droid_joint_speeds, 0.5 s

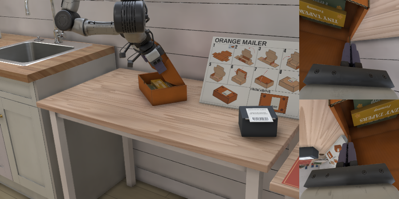R joints -37 38 -42 124 -32 -66 87, 130 -228 939, 47 -14 -87, 35 93 4, 2. L joints -22 8 -53 110 -31 -67 45, 190 -21 937, 46 -13 -88, 21 98 -4, 2. Torso joints 618. Base. Camera -693 -1498 1395, 48 80 -36, 85 -53 -6

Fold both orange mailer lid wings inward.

[-0.09, -0.23, -0.07, -0.55, -1.18, 0.22, 0.68, 1.00, -0.16, 0.08, 0.00, -0.40, -1.03, 0.76, 0.81, 1.00, -0.001, 0.000, 0.000, 0.000]
